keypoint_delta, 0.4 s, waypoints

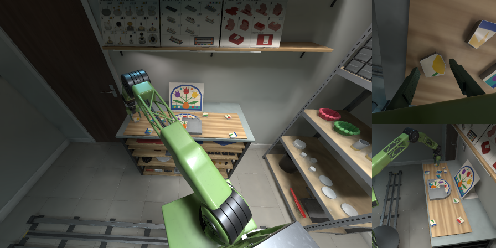R -488 822 907, 0 100 0, 90 0 44, 70. Base. Camera 1740, 0 70 71, 100 0 0

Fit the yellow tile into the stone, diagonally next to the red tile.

R500512499506501506494500498 B500500500
